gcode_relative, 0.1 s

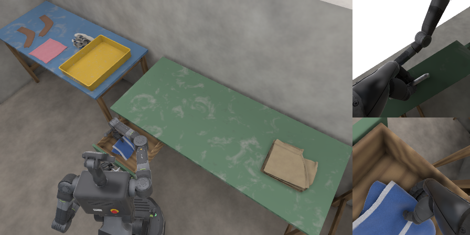R 540 86 700, -30 -41 -86, 46 73 -51, 42, tips 15 18 124, 21 74 125, 4 75 125, -12 75 122, -28 77 109. L 310 103 715, 67 -66 -34, -24 24 -94, 0, tips 15 -39 123, 22 -48 125, 4 -44 121, -12 -47 121, -27 -46 107. Base. Camera -380 -519 2458, 55 8 -83, 6 -100 -6

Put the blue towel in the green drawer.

T1 G91 G1 X0.6 Y1.1 Z1.4 A1.6 B-1.0 C0.0 S46.3
T1 M100 (middle) -1.0 -0.1 -0.4
